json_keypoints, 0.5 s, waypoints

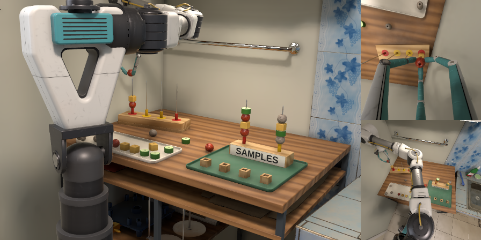R 640 -485 223, -1 1 -100, 100 1 -1, 23, tips 0 -20 199, 15 8 199, -15 8 199. Base. Camera -958 381 501, 79 -56 -26, -57 -82 2
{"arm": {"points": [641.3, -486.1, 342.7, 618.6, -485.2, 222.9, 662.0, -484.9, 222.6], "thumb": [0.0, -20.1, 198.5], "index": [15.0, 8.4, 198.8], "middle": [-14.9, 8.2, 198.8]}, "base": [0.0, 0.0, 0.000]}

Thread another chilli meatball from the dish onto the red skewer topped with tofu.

{"arm": {"points": [653.4, -498.9, 344.7, 639.2, -499.4, 224.7, 667.6, -499.2, 224.7], "thumb": [0.0, -10.4, 196.2], "index": [5.0, -0.6, 194.8], "middle": [-4.9, 0.2, 194.8]}, "base": [0.1, 0.0, 0.000]}
